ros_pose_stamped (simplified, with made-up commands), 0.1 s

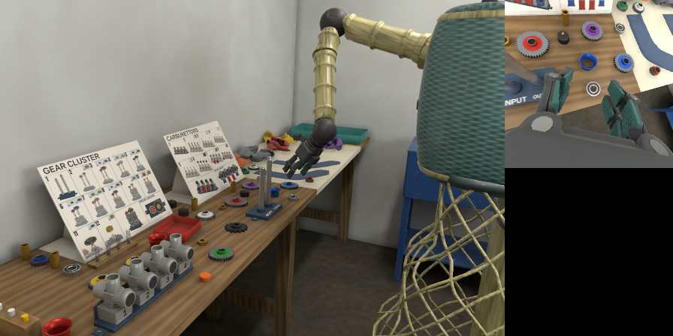R 622 -106 143, 54 -31 -79, -49 -87 0, 61. Base. Camera 150 1388 601, 39 -88 -28, -91 -41 2
pose: {position: {x: 0.6224, y: -0.1065, z: 0.1432}, orientation: {x: 0.914, y: -0.241, z: 0.317, w: 0.085}}
gripper: {position: 0.0609}
base: {forward: 0.0000, left: 0.0000, turn_left: 0.000}

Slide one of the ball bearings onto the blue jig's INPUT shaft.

pose: {position: {x: 0.6360, y: -0.1301, z: 0.1189}, orientation: {x: 0.898, y: -0.258, z: 0.342, w: 0.100}}
gripper: {position: 0.0603}
base: {forward: 0.0000, left: 0.0000, turn_left: -0.001}
